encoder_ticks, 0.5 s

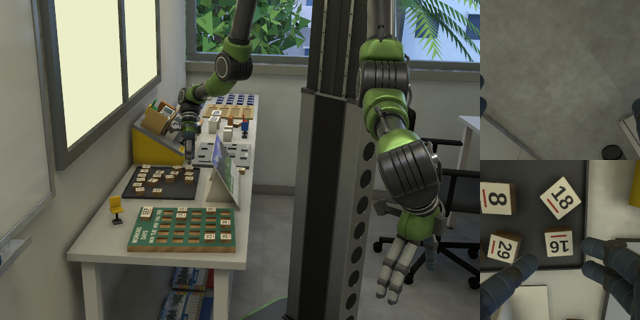R joints 97 9 58 20 -102 29, 75 -558 65, 0 0 -100, -62 -78 1, 38, tips 0 -28 146, 12 27 147, -12 27 146. L joints 41 32 53 -28 -115 -46, 442 593 234, 0 0 -100, -100 0 0, 126, tips 0 75 145, 12 -74 147, -12 -74 147. Torso joints 840. Base. Camera 1198 956 720, -64 -69 -33, -74 67 3
3154,2148,2710,2275,891,2382,38,0,-28,146,12,27,147,-12,27,146,2512,2415,2650,1734,741,1526,126,0,75,145,12,-74,147,-12,-74,147,840,0,0,2048

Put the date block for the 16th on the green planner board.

3156,2169,2649,2278,927,2371,38,0,-28,145,12,27,147,-12,27,146,2512,2415,2650,1734,741,1526,126,0,75,145,12,-74,147,-12,-74,147,840,0,0,2048
